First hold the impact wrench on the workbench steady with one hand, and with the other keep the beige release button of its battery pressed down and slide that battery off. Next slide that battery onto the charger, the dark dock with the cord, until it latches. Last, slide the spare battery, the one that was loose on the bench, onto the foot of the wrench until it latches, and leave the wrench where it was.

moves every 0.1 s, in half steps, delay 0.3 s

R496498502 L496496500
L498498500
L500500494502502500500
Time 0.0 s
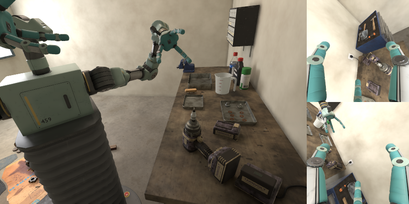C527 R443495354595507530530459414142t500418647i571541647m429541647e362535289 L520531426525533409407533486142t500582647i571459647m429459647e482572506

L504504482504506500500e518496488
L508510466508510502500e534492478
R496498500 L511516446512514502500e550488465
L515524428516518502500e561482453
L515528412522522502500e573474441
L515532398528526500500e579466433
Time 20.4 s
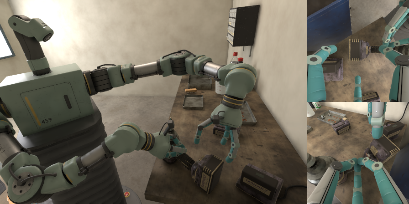C527 R515612370575559532500548412000t500492647i506503647m494503647e407591325 L543602359470594482407475527113t500565647i556468647m444468646e523544430

R514546506500508498500e508512522 L492546502t500499500i497502500m503502500
R506548504500510498500i496497497e502516518 L492552502t500493500i488507500m512507500
R502550502500510498500 L492554502500502500500t500499500i497502500m502502500
R498550502500508498500 L492548502i503498500m497498500
R496548502500506498500m504497497 L492540502t500502500
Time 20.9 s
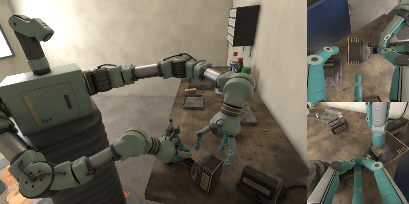C527 R520620371576558529497548412000t500492647i506503647m494503647e409593330 L543609359470594482407475527102t500561647i551471647m450471646e523547430

R496552502500506500500t500504498 L494536502
R498554502 L496534502
Rt500511495i483495493m502497500 L500526502
R500544504t500522488i470489481m513491490
R500542504498502506500t500531480i460484468m522486479 L502506500
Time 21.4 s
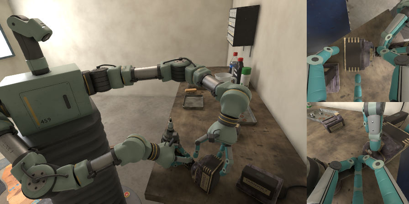C527 R520626371579556525494548413002t500489648i513501648m503499641e408598332 L541618359469594483407475528102t500560647i551470647m449471646e523551430

Rt500532479i460485467m523486477
hold
Ri461491470
Rt500529481m520484479 L500498500
R496542498m520484479
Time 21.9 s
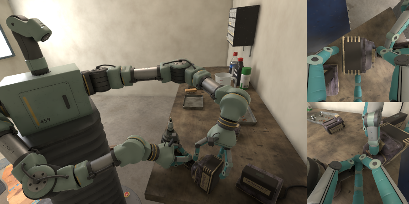C527 R520627371581553525494549413003t500490647i511492645m506500640e407599333 L541621359469594482407475528103t500560647i551470647m449470646e523553429

Ri460492470m521484479
L502500500
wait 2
Rt500526483m516484480 L502500500
Rt500522485i464501475m513485483
R488546486496502510500m512485483
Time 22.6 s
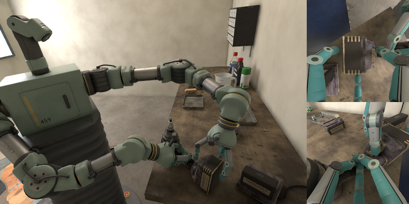C527 R521626372581553526495550413007t500494645i510487644m511500639e407600334 L541621359469594482407475528103t500560647i551470647m449470646e523553429

hold
R488550484i463501473
Rt500519486
Ri463500473m511485483
Ri464500473 Lt500494500i496502500m504503500
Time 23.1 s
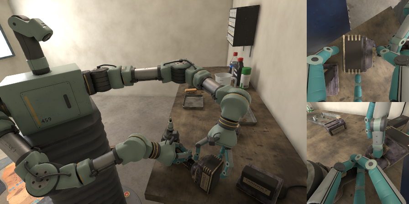C527 R522626373581552526496549413007t500500643i508483643m515500637e408599334 L542621360469594482407475528103t500560647i551470647m449470646e523553429

Ri464499473m511486483 Lt500493500i496503500m505503500
R486550482 L496498498i496503500
Rm510486483 Lt500498500i496503500m505503500
Li495502500m505503500
Lt500499500i495502500m505503500
Ri465498472m509487484 L498498500t500497500i495502500m505503500
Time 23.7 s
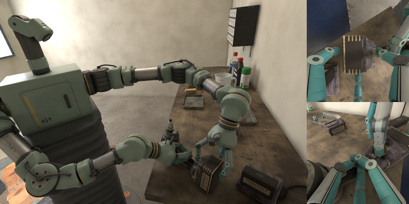C527 R522626373581552526496549413007t500500643i508482643m515500637e408599334 L542621359469594482407475528093t500553647i548473647m453473646e523553428

Rt500519486 Lt500496500i496503500m504502500
Ri466498472m509487485 Lt500495500i496503500m504502500
Lt500501500i496503500m504502500
Ri467498472m508487486 Li499500500m504502500
Rm508487487 Li500499500m504502500
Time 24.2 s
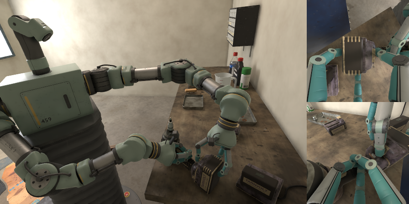C527 R522626373581552526496549413007t500500643i507482643m515501636e408599334 L541621359469594482407475528081t500551647i541476647m460477646e523553429

Ri467498471 Lm504502500
Rt500519487m507487487 Lm504503500
Ri468498471m507487488 Lm504503500
Rm506487488 Li500501500m504503500
Ri469498471 Lm504502500
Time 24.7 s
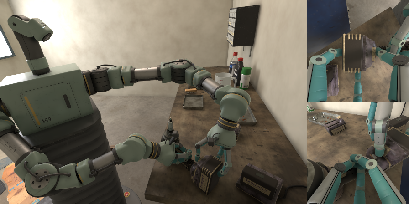C527 R522626373581552526496549413007t500500643i508482643m515501636e408599334 L541621359469594482407475528078t500553647i541476647m465480646e523553429

Rt500496504i501516501m476504514 Lm504502500
R490550484 Lm504502500
Rt500496504 Lm504502500
Rt500527481i462493471m512484482 Lm504502500
Rt500531479i460489472m517482478 L500498500m504502500
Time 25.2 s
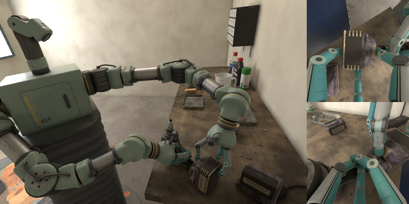C527 R521626373581553526496548413006t500501643i509483642m514501637e408599334 L541621359469594482407475528073t500553647i541476647m471483646e523553429

Ri462491473m517481478 Lm504502500
R492542496i462494474m514483482 Lm504502500
Rt500522484i465500477m511485485 Lm504502500
R488544486m511484485 L498498498m504502500
Ri466501477 Lm504502500
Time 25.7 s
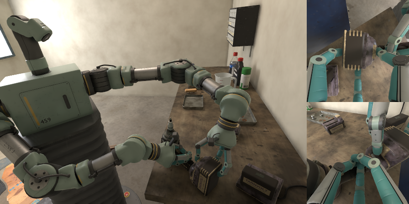C527 R522626373581553525496548413007t500500644i507481640m515499636e408599334 L541621359469594482407475528069t500553647i541476647m477486646e523553429

R488546484i464502475m511484484 Lm504503500
Lm504503500
Ri463502474m511484484 Lm504503500
L498500498m504502500
Rt500518485i463502474m512484483 Lm504502500
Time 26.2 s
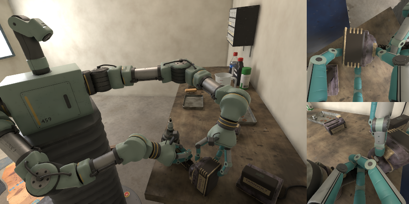C527 R522626373581553526496548413011t500503643i507480641m517500636e408599334 L541621359469594482407475528065t500553647i541476647m482490647e523553429

Rt500514490i469505482m506487491 Lm504502500
Rt500508494i475509489m499491497 L498500498m504503500
Rt500502498i483513496m492495503 Lm504503500
Rt500497501i491517501m485499508 Lm505503500
R490544486t500497501 Lm503501500
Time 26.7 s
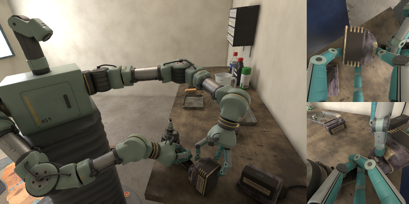C527 R522626373581553526496548413012t500503643i506480641m518499637e408599334 L541621359469594482407475528061t500553647i541476647m488493647e523553429

Rm486499508 Lt500488499i486508498m512507492
Rt500508495i477509491m498492499 Lt500476496i472516492m523513482
Rt500517488i466503479m508486487 Lt500468492i463521485m529517473
Rt500521485i462501474m512484482 Li465521485m527516475
Lt500471493
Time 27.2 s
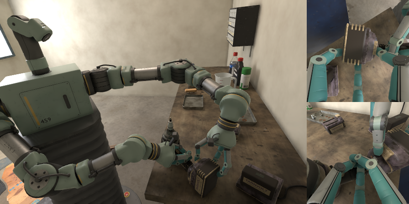C527 R521627372581554525495548413008t500500643i508481642m516500638e408599334 L541621359469594482407475528055t500552647i540477647m493496646e523553428

hold
Rt500519486i462502474m512484482 Lt500472494
Rt500519487 L502498498m526516476
L506498496
L508498494
Rt500519486 L508496492
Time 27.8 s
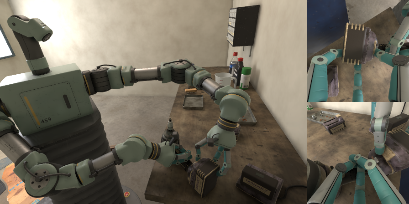C527 R521627373580554526496548413011t500502642i507480642m517499637e408599334 L541621359469594483408475529050t500549646i538478646m495497645e523553428

L510494492
R492542488 L510490490
Rt500517488i464503477m510485485 L512486490m526513477
Rt500512492i471506484m504488492 L512482488
Rt500506496i478510491m497492499 L512480488i468519486m525512478
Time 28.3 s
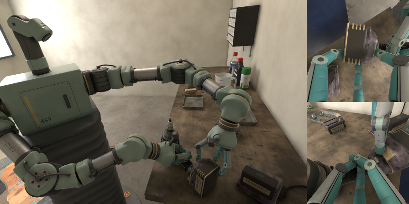C527 R521627373581554525495548412011t500503643i506480642m517500637e408599334 L541621359469594483408474529050t500550646i537479646m495499645e523553427

Rt500500499i486514497m490496505 L514476486
Rt500497501i491516501m486498508 L514472486i467518485m527513475
Rt500506497i480511494m496493501 L514470484
Rt500515490i469504482m506487489 L514466482
Rt500521485i462501473m512483480 L514464482
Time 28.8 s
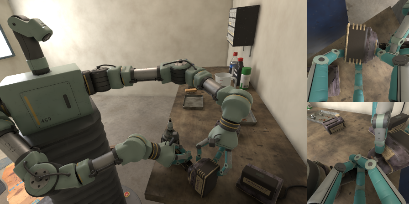C527 R521627372580554525495548412009t500501643i507481642m517500638e408599334 L542621358469594485408474530049t500552647i536480646m495500644e523553426

Rt500520486m512484481 L512466482
Ri462501474 Li472518486m522512479
hold
Rt500518487
hold
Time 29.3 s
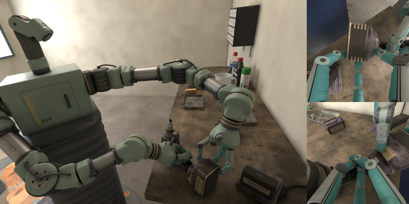C527 R521627373580554525495548412011t500503642i507481642m517500637e408599334 L543620358469594485408475530045t500553647i532480646m500501641e523552424

hold
hold
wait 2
Rt500514490i467503480m508485487 Lm519510482
Rt500509494i474507487m501489495
Rt500503498i482511494m494493502 L506478488
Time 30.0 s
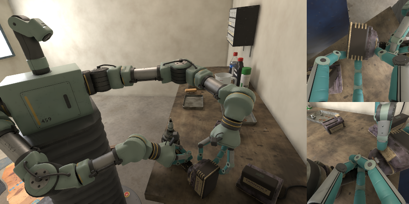C527 R521627372580554525495548412011t500503642i506481642m518500637e408599334 L543619357470594485408475531046t500553647i531480646m502502640e523552424

Rt500497501i490515500m487497507
Rt500504498i481511494m494493501 Lt500470494i475517488m517510484
Rt500513492i470504483m505487490 L500486492498496500500t500486499i488508496m508505494
Rt500520486i463501473m512483481 L494496498500500500500t500501500i501500500m499500500
Rt500519487i462501474m512483481 L492500500t500502500i502499500m498499500
L492502502t500503500i503499500m497498500
R490534492500504508500 Lt500502500i503499500m496498500
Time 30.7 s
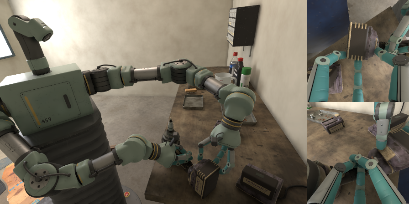C527 R521627372580554525495548412010t500502642i507481642m517500638e408599334 L543619357470594485408475531046t500553647i531480646m502501640e523552424

R490524492 Lt500507500i508497500m484490504
R492512494500506508500 Lt500517499i517492499m468481505
R492500494500508506500 L500498500500500500500t500514500i517492500m464479506
R492488494500508506500 L498482500i511495500m463478503
R492478494500510504500 L498460500t500499500m475485501
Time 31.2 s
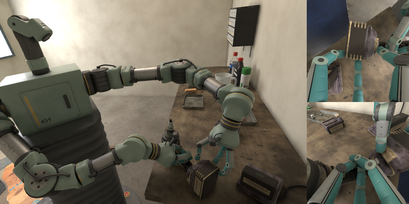C527 R521627372580554525494548413011t500503642i506481642m517501637e408599334 L542619357470594485408475531056t500560647i537477647m496498641e523552425

R490468494500508502500e506476488 L504434498498500490500t500495500
R488460498500508500500t500491504i498520504m479501509e506470484 L516412496496496476500t500494500m494497499
R484456500498508498500e506464478 L542420492492494456500t500494500
R482458500500508500500i498519504m479499509e504466478 L568442487487492440500t500494500
R478462498500508500500e502470476 L586474483487492432500t500493500
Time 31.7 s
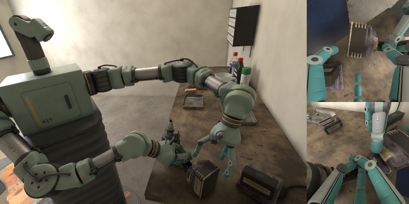C527 R521625371579557521488548413012t500505642i505482642m518502637e408597332 L543616357470594485408476531110t500571647i552469647m450471647e523550426

R476466496500508500500t500495503e498472476 L594494477485492430500
R472470494500508500500i494513502m483498508e494478476 L584512475487492442500
R468474492 L564528477492494458500
R466476492500506500500t500495502 L538530484494496476500
R466478494i494512501m483498507
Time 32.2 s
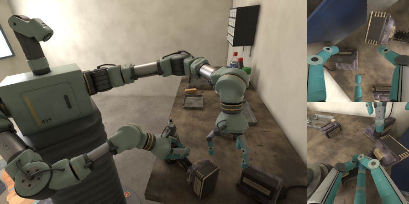C527 R518617370581557516484548414004t500501644i510488645m513505639e408591327 L557606355506597478404512527105t500561647i552469647m448470647e523545431

R474480494500504500500 L506508496498500494500
R482486498
Rm483499507 L496498502
Ri494511501
hold
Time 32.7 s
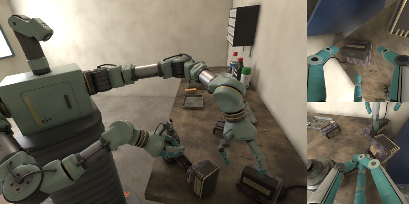C527 R512613368581557513481548414003t500500644i511489645m512505639e406589322 L566610351524594475408530523105t500560647i552469647m448470647e523547431

Ri494510501
hold
Ri494510501
L496494502
L494494504
Rt500497501i493509500m486498507
Rt500498501i492508499m487497506
Rt500499501i491507499m488496506
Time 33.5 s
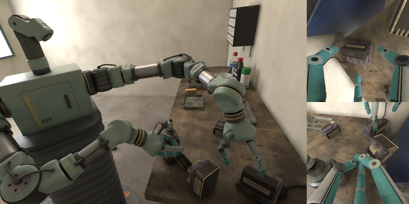C527 R512613368581557513480548415002t500499645i511491646m510506639e406588322 L566611351525593474408531524105t500560647i552469647m448470647e523547431

Rt500500501i490507498m489496505
Ri490507499
Rt500499500i491507499m488496505
Rt500498500i491508499m488497505
hold
Rt500499500i490507498m489496505
L500504498t500493500i493504500m508504500
L504518494t500490500i490506500m511506500
L508532490t500491500i490506500m511506500
L510544488502500502500t500494500i496503500m504503500
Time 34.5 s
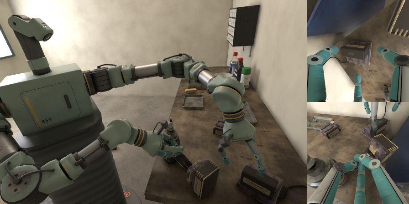C527 R512613368581557513480548415001t500499644i511491646m509506639e406588322 L566610352525593474408531524105t500560647i552469647m448470647e523547431

L512548488t500495500i496503500m504502500
L512552488t500495500i496502500
L512552488t500497499i488507498m511506498
L512550488500498500500t500498500i498501500m501501500
L510546488
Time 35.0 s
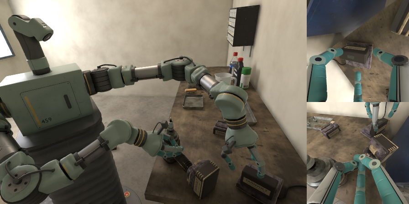C527 R512613368581557513480548415001t500499644i511491646m509506639e406588322 L568617350524594475408530524081t500548647i542476647m459476647e523550428

Rm489497505 L508538490
L506528492
hold
hold
hold
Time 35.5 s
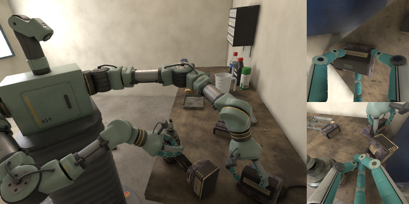C527 R512613368581557513480548415001t500499644i511491646m509506639e406588322 L571627347524594476407530523073t500545647i538478647m462478646e523555422

hold
Lt500496500i496502500m504502500
Lt500495500
Lt500495500i496503500m504502500
Lt500495500i495503500m504502500
L496496502t500495500m504502500
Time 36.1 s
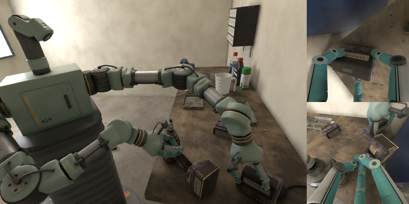C527 R511613369581557513480548415001t500499644i511491646m509506639e406588322 L572629346524594476407530523072t500544647i538478647m462478647e523556421

Lt500495500i495503500m504503500
Rt500498501 Lt500494500i495503500m504503500
Lt500494500i495503500m504503500
Lt500494500i495503500m504502500
Ri489507499 Lt500494500i499500500m500499500
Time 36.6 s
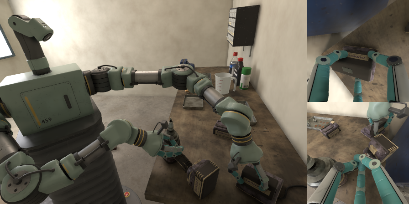C527 R512613368581557513480548415001t500499644i511491646m509506639e406588322 L572629346524594476407530523057t500536647i532482647m468482647e523556421

Lt500493499
Ri489507498 Lt500492499
Rm489498505 Lt500497499i498501499m501501499
Lt500489496i485508495m515510495
Lt500480491i473515487m528517487
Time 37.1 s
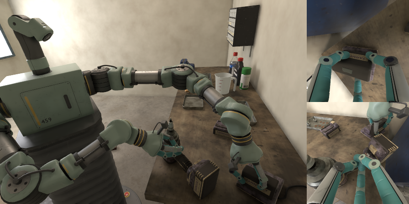C527 R511613368581557513480548415001t500499645i511491646m509506639e406588322 L572629347524594476407530523050t500530648i528484647m469482647e523556421

Lt500472486i468518480m537522479
L494494502t500475487i474511485m537522478
L490492508500500500500t500476488i479502491m538525478
L484490516500498500500t500479489i484494495m534527479
L478488528500494500500t500481490i483491496m533529479
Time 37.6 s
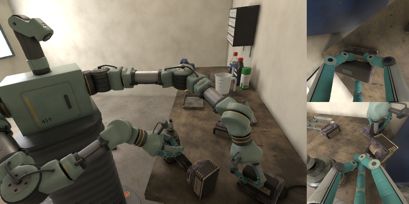C527 R512613368581557513480548415001t500499644i511491646m509506639e406588322 L572630347524594476407530523033t500522645i516497641m470481646e523556421

L470488538500492500500t499485492i485488497m530530481
L465488546500490500500t499491495i491483501m523528486
L463490552500490500500t499491496i491482501
L463494550500490500500t499488494i488484498m528530482
L465498548500490500500t499485492i485486496m536531476
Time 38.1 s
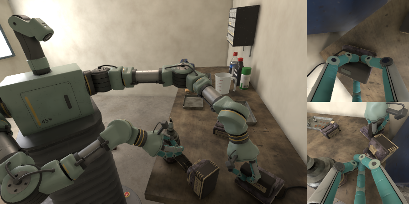C527 R512613368581557513480548415001t500499644i511491646m509506639e406588322 L570629350524594476407529521028t500517643i512501640m471478647e523556425

L470498538t499483491i482488494m538531475
L476498530500494502500t499484491i482487494m536531476
L484496520t499484491i483486495
Lt499485491i483485495m536532475
Lt499485491
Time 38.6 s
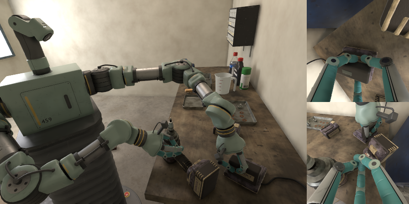C527 R512613368581557513480548415001t500499644i511491646m509506639e406588322 L563629359526594478406530516028t500517644i512498641m467480647e523555436

L496496502500498500500t499485491i484485495
L496496502t499485491i484485496m536533475
Lt498485491i485485496
Lt498485492
Lt500482489i482506487m540523478
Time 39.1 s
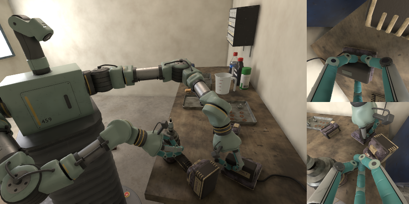C527 R512613368581557513480548415001t500499644i511491646m509506639e406588322 L562629361526594478406530514028t500516644i511498641m467480647e523555438

Lt500487492i487504491m536521482
Rt500497501 L498492498t500509501i508492503m515509495
Lt500532504i534476508m488495500
L496492496t500538504i538471508m477490500
Ri489507498 L494494500t500538501i540470501m473487499
